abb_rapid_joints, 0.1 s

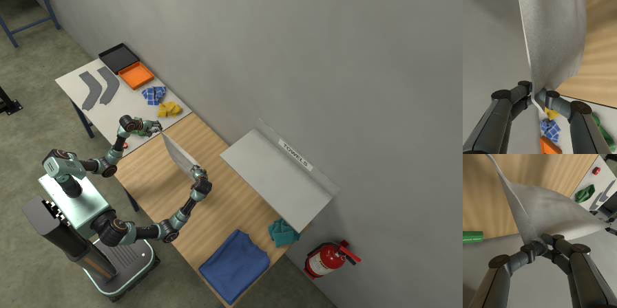R joints 37 16 98 55 -98 -87, 627 -181 323, 42 61 -67, -41 78 46, 0, tips 0 -3 141, 12 9 146, -12 6 144. L joints 31 -4 115 5 -101 -10, 628 182 326, 69 -16 -71, -69 17 -71, 0, tips 0 3 141, 12 -5 144, -12 -7 144. Torso joints 761. Base. Camera 61 -795 1944, 41 30 -86, 71 -70 10
T_ROB_R: MoveAbsJ [36.8,16.4,97.7,55.0,-97.9,-87.0], vmax, fine, tool0;
T_ROB_R: g_MoveTo 0.0;
T_ROB_R: Set_thumb [0.0,-3.1,140.8];
T_ROB_R: Set_index [11.5,8.8,146.1];
T_ROB_R: Set_middle [-11.5,6.2,144.2];
T_ROB_L: MoveAbsJ [30.9,-4.4,114.5,5.2,-101.1,-9.7], vmax, fine, tool0;
T_ROB_L: g_MoveTo 0.0;
T_ROB_L: Set_thumb [0.0,3.4,140.5];
T_ROB_L: Set_index [11.5,-4.5,144.4];
T_ROB_L: Set_middle [-11.5,-6.8,144.1];
Set_torso [760.7];
Set_base [0.0,0.0,0.0];

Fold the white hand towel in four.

T_ROB_R: MoveAbsJ [37.1,16.1,97.8,54.1,-99.1,-92.6], vmax, fine, tool0;
T_ROB_R: Set_thumb [0.0,17.9,126.8];
T_ROB_R: Set_index [11.5,-15.5,132.7];
T_ROB_R: Set_middle [-11.5,-12.8,133.7];
T_ROB_L: MoveAbsJ [30.6,-3.6,114.6,6.6,-101.0,-9.9], vmax, fine, tool0;
T_ROB_L: Set_thumb [0.0,-17.4,126.9];
T_ROB_L: Set_index [11.5,14.3,133.2];
T_ROB_L: Set_middle [-11.5,13.8,133.1];
Set_base [0.0,-0.3,0.0];
